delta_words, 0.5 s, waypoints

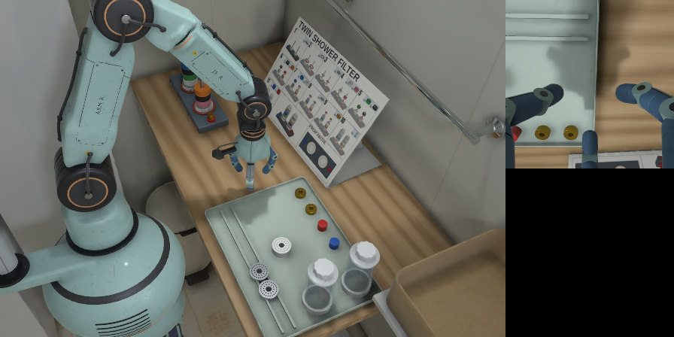R 5 989 857, 0 100 1, 8 -1 100, 60, tips 0 -38 146, 33 19 146, -33 19 146. Base. Camera 1950, 1 75 66, 100 -1 0

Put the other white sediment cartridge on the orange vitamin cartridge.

R right 73 down 60 near 156 tipaway 0 open 1t500500500i500501500m500500500 B500500500
